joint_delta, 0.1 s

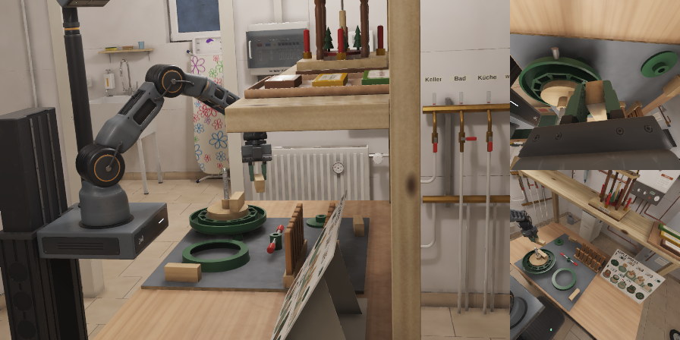R joints -44 40 84 -14 65 -54, 451 321 152, 7 -25 -97, 96 27 0, 27. Torso joints 585. Base. Camera 875 -1728 657, -20 95 -22, 98 19 -6

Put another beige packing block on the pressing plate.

R470422593513500560490 B500500500
